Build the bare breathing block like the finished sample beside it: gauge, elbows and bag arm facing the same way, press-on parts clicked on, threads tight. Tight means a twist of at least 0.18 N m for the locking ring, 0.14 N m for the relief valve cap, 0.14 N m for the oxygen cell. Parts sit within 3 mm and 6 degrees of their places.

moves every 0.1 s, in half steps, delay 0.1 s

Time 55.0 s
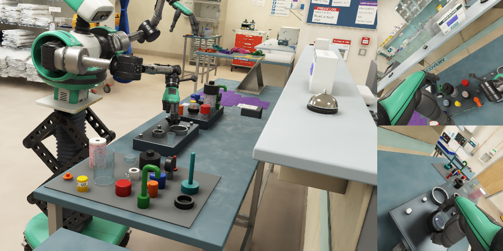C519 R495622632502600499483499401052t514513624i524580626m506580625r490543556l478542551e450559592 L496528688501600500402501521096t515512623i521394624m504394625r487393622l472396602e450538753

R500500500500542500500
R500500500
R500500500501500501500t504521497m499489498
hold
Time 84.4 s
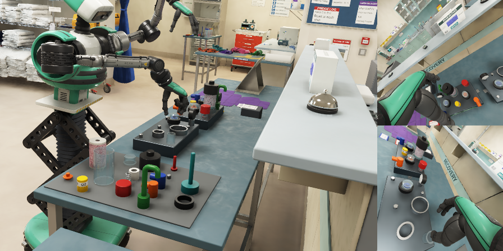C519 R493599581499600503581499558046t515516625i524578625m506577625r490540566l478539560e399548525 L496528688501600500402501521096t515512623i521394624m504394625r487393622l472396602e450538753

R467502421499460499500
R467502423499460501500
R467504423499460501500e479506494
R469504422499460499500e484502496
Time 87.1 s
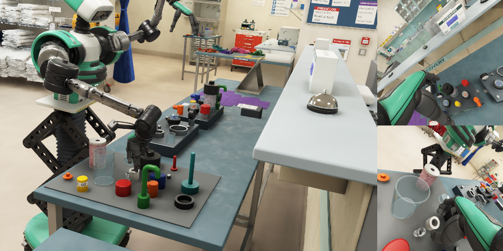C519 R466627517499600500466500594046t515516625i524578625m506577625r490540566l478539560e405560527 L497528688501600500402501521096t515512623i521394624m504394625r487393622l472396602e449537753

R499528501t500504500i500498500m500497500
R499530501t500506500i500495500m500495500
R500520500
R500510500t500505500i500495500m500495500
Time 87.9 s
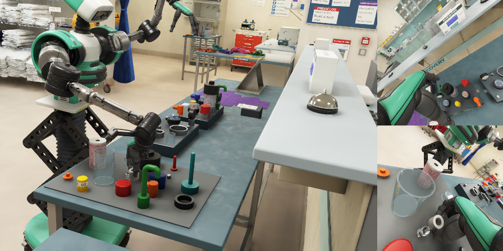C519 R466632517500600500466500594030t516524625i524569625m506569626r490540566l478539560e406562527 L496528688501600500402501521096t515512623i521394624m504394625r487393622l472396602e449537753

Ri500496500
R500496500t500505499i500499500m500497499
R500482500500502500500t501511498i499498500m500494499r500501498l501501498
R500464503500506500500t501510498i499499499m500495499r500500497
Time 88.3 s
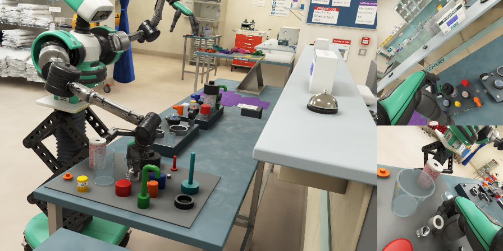C519 R466631517499600500466500594029t515525625i524568626m506569625r490540566l479539559e406562527 L497528688501600500402501521096t515512623i521394624m504394625r487393622l472396602e449537753

R500440511500512500500t501509498i499497499l501500497e475470488
R504422525500518500500t501509498m500495498r500500497l501500497
R508422548500522500500r500500497
R511434573500524500500i500496499r500500497l500500498
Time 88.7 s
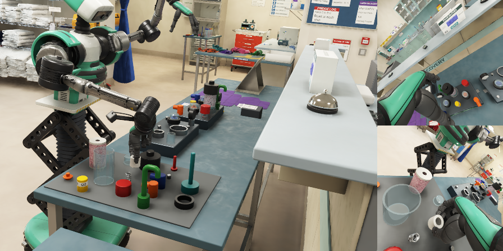C519 R467617522500600500477500597028t515526625i523569625m506569625r490540562l479539556e400556524 L497528688501600500402501521096t515512623i521394624m504394625r487393622l472396602e449538753

R516456591500524500500r500500497l500500498
R518474601500524500500t501510498i500495499l500500498
R520490605501524501500t501512497i499495499m500494498r500501497l500501498e484494496
R518498607503526500500l500501498e491494498
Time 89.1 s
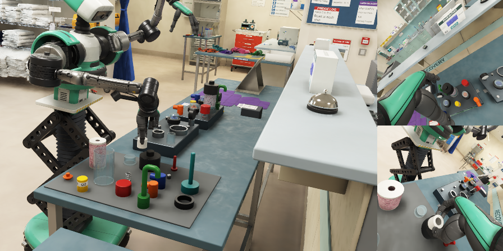C519 R471611542500600499495501600027t516526625i524568625m507569625r490540559l479540553e395555523 L496528688501600500402501521096t515512623i521394624m504394625r487393622l472396602e450538753

R518500607503526500500r500501498e496498499
R518498607501526499500r500501498l500501499e500498500
R520500608501524499500e509496502
R520500608501524499500
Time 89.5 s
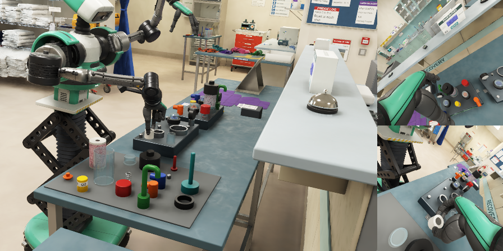C519 R475611564500600500513500599027t516526624i524568625m507569625r490541557l478541552e395554523 L496528688501600500402501521096t515512623i521394624m504394625r487393622l472396602e450538753

R518502604501524499500r499502499l500501499
R517506600501524499500
R516506586501520499500
R513508569501516499500e530490512
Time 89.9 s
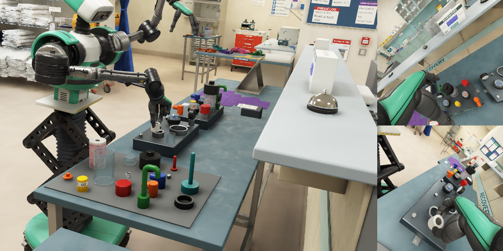C519 R479611585500600500529500596027t516526624i524568625m507569625r490543556l478542551e400553525 L497528688501600500402501521096t515512623i521394624m504394625r487393622l472396602e450538753

R509512544500512500500e520492508
R505514524
R500512508
R500504503501500499500
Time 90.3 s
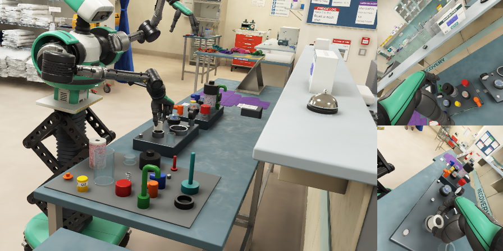C519 R480614591500600500534500594027t516526624i524568625m507569625r490543556l478542551e404553526 L497528688501600500402501521096t515512623i521394624m504394625r487393622l472396602e450538753

R500500500
hold
hold
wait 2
R500502500500500497500
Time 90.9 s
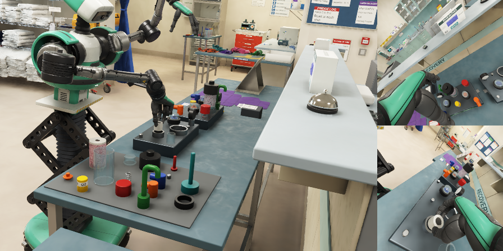C519 R480614591500600500534499594027t516526624i524568625m507569625r490543556l478542551e404553526 L497528688501600500402501521096t515512623i521394624m504394625r487393622l472396602e450538753

R500504500501500496500
R500508500501500496500
R500510500
R500512500
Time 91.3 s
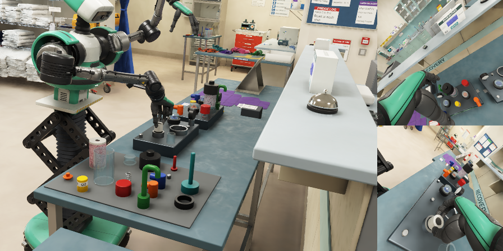C519 R480616591503600501534498594027t516526624i524568625m507569625r490543556l478542551e403553525 L496528688501600500402501521096t515512623i521394624m504394625r487393622l472396602e450538753

R500512500
hold
R500502500
hold
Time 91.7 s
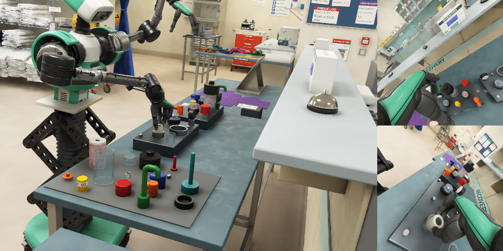C519 R480617591503600501534498594027t516526624i524568625m507569625r490543556l478542551e403554526 L497528688501600500402501521096t515512623i521394624m504394625r487393622l472396602e450538753

hold
R500508500
R500518500
R500520500
R500514500t500508498i500496499m499495498
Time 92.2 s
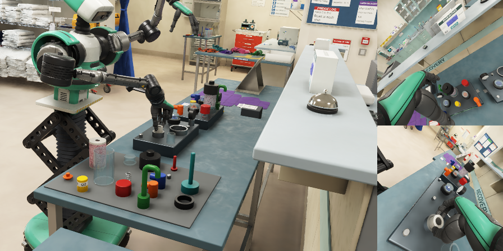C519 R480620591503600501534498594027t516526624i524568625m507569625r490543556l478542551e403555526 L496528688501600500402501521096t515512623i521394624m504394625r487393622l472396602e450538753

R500506500t500503500i500499500m500498500
R500502500500502500500t500499500i500501500m500501500
Rt500499500i500502500m501502500
R500500500500502500500t500498500i500502500m500502500
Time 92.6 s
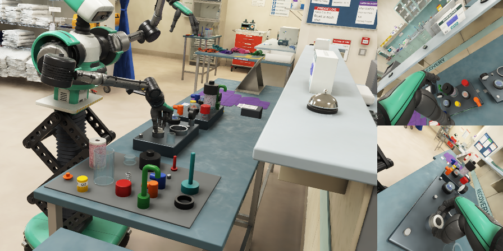C519 R480621591503600501535498594030t516525625i524569625m506570626r490543556l478542551e403555526 L496528688501600500402501521096t515512623i521394624m504394625r487393622l472396602e450538753

R500500500500502500500t500498500i500503500m500502500
Rt500494500i500506500m500505500r500499501l500499501
R499498499500502500500t500491500i500506500m500507500r500499502l500500503
R499494499r500498506l500499504
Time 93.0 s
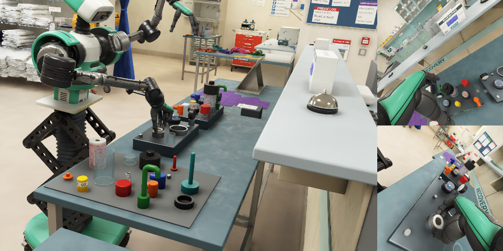C519 R480621591503600501536498593037t516521625i524574625m507573625r490542556l478542551e403555526 L497528688501600500402501521096t515512623i521394624m504394625r487393622l472396602e450538753

R499476499500504500500t499497500m500502500r500499504l501498506
R496458496500506500500r501497504
R479446478500512500500r501498503l501499502
R464444456500518500500r500499503l500500502
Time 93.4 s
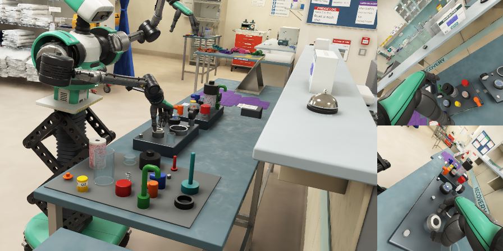C519 R480615591503600501539498592046t515516625i524577625m507577625r490540562l478539557e399554524 L497528688501600500402501521096t515512623i521394624m504394625r487393622l472396602e450538753

R448452436500522500500l500500502
R438464423501524501500t500503500i500497500m500497500r500501503
R433476416500526503500t500509500i500492500m500491500r500501502
R432482415500526503500t500503500i500499500m500499500l501500500
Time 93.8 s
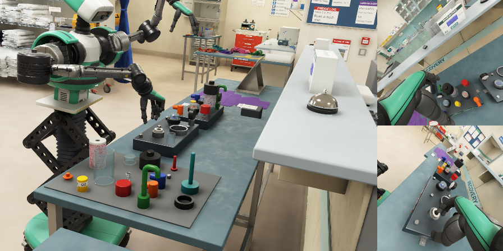C519 R468606577503600501554498584043t515518625i524575625m507575625r490540565l478539559e377555521 L496528688501600500402501521096t515512623i521394624m504394625r487393622l472396602e450538753

R432488415500526503500t501507499i499497500m500497499r500501499l501500499
R432494415500526503500t500503500i500496500m500496500r500500501l501500500
R431496412500526503500t500504500m500495500r500500501e396528529
R431498412500526503500t500503500i500495500m500495500r500500501e402534535 Le499500501
